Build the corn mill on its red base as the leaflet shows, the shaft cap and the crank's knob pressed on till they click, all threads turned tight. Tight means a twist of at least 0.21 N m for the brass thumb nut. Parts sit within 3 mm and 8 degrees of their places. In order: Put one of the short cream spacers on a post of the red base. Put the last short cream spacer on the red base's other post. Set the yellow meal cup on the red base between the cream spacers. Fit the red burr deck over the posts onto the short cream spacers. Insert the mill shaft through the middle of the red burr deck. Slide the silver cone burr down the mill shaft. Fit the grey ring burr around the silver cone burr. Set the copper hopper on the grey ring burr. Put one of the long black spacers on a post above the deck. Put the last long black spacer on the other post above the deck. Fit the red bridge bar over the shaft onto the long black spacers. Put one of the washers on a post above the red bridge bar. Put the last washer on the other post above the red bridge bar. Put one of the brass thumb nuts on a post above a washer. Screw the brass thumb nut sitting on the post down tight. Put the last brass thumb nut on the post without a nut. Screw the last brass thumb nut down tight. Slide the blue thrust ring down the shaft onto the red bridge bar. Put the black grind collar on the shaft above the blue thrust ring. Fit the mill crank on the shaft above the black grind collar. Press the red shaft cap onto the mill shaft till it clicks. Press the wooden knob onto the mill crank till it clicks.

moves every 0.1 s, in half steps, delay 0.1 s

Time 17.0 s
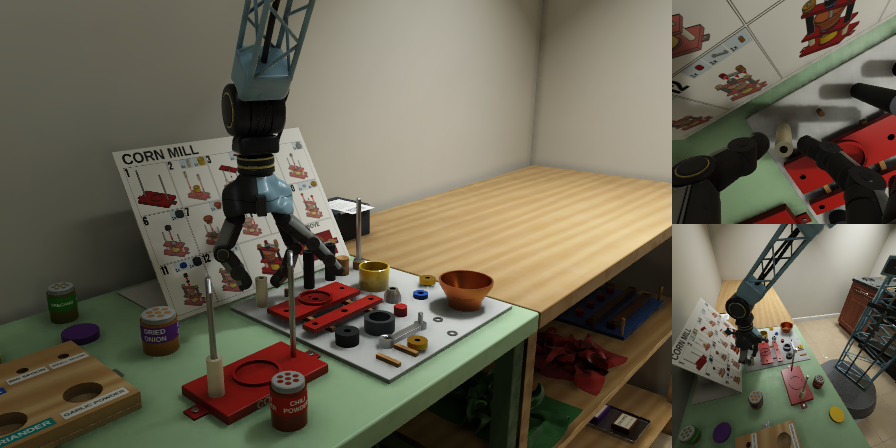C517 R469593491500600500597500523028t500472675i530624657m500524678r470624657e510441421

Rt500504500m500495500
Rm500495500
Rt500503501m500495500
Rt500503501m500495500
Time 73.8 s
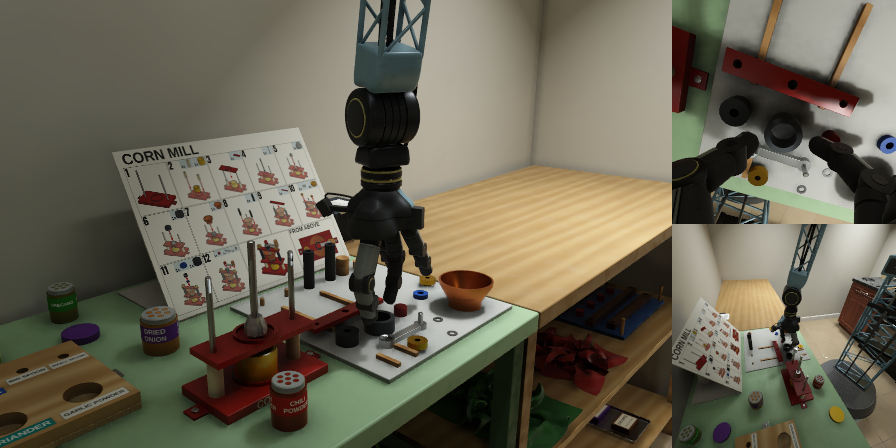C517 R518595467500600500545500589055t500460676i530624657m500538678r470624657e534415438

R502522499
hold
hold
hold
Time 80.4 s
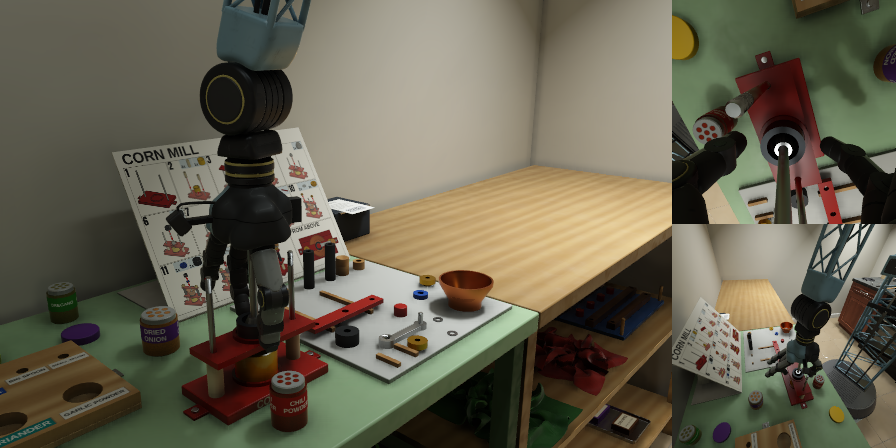C517 R475584432499600499456500590085t500445676i530621660m500553678r470623659e516408411

Rt500493500m500507500
hold
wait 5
R500496500
R503478501
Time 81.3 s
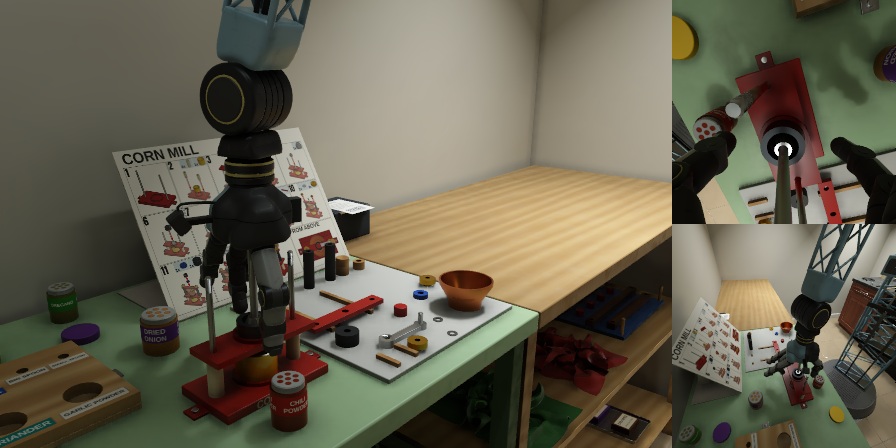C517 R475584432499600499456500590105t500435676i530624657m500563678r470625657e516408411

R503454503
R512426510
R525410516
R542410531
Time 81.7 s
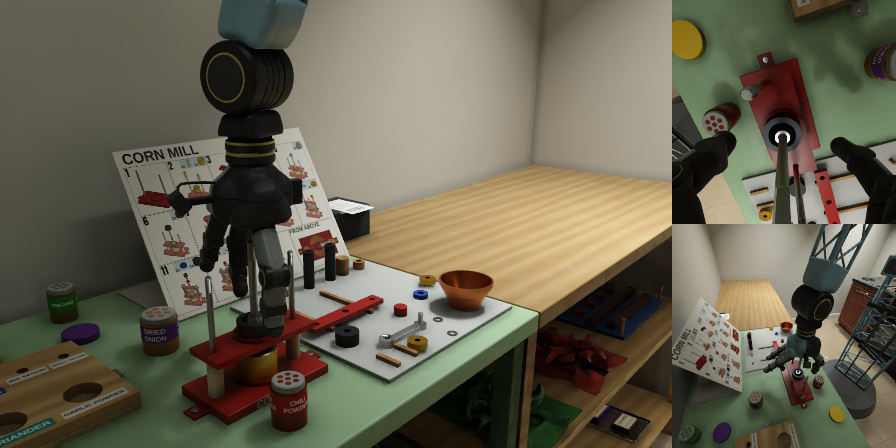C517 R476576432499600499456500590105t500435676i530624657m500563678r470625657e519402410

R558422542499498498500
R574450556
R582476561
R588502565
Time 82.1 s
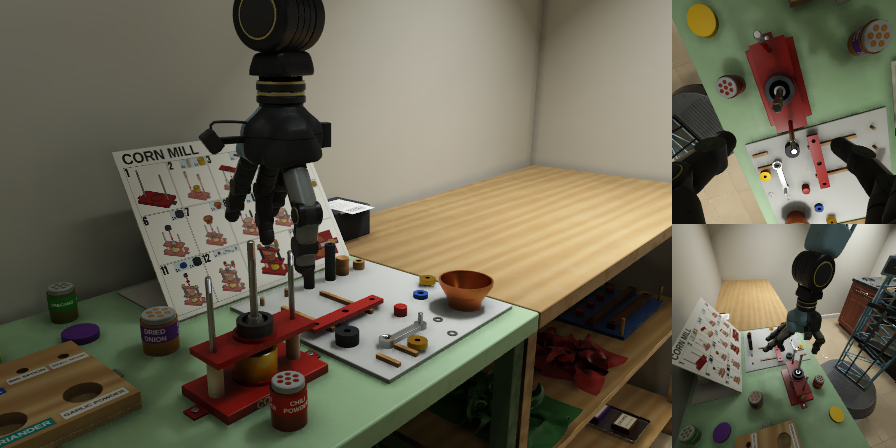C517 R486560440499600500455500590105t500435676i530624657m500563678r470625657e531388413

R588518565
R588526565501498497500
R590530563
R587530562
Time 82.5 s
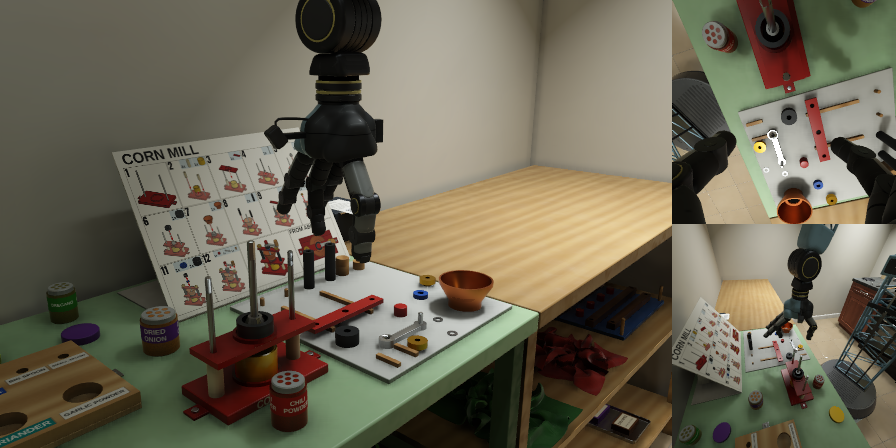C517 R504563453499600499455500589105t500435676i530624657m500563678r470625657e541388424

R588530563500500500500
R586528566
R588528565500498500500
R588530563
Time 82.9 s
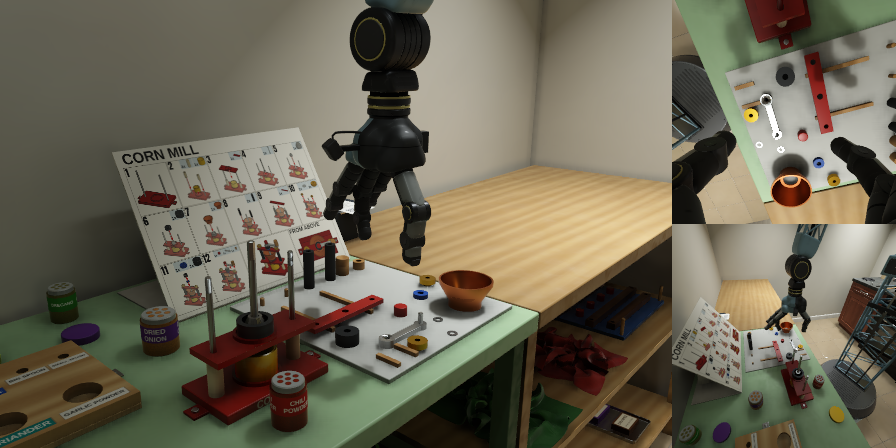C517 R522569466499600499454500589105t500435676i530624657m500563678r470625657e551391436

R588528563e564524557
R588528563502500499500e565526555
R588530563e564528553
R582534559
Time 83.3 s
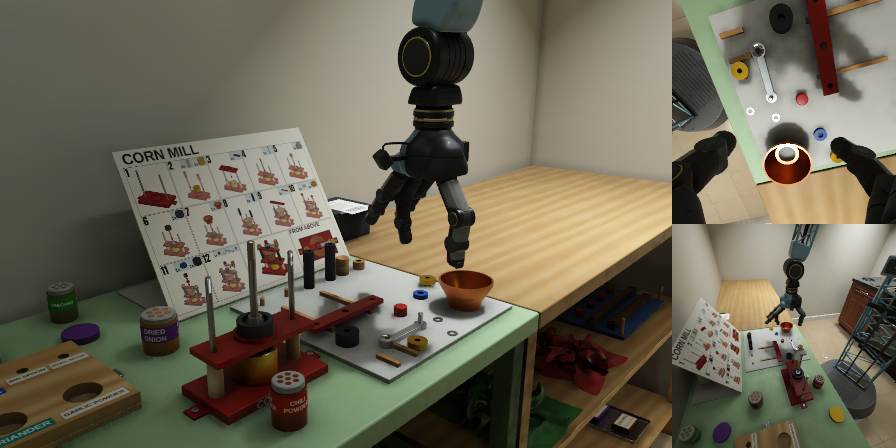C517 R539575478500600499453500588105t500435676i530624657m500563678r470625657e563396448

R573538552
R549542535
R529540519
R508526505
